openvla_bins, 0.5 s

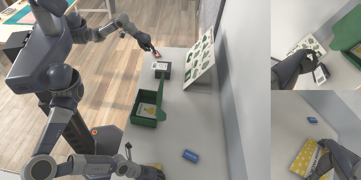R 68 429 905, 9 67 74, 100 -4 -8, 96, tips 16 -23 117, 21 115 119, 4 114 122, -13 115 117, -27 103 103. L 68 -243 1159, 22 68 70, -93 -8 36, 0, tips 32 -77 95, 29 -110 122, 5 -40 64, -10 -38 59, -22 -37 55. Base. Camera 973, -8 -67 -74

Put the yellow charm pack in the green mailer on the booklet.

120 95 105 127 124 123 255 127 127 127 128 127 128 128 128 128 129 127 129 128 128 128 128 128 128 128 128 128 0 128 128 128 128 128 128 128 128 128 128 128 128 128 128 128 128 128 128
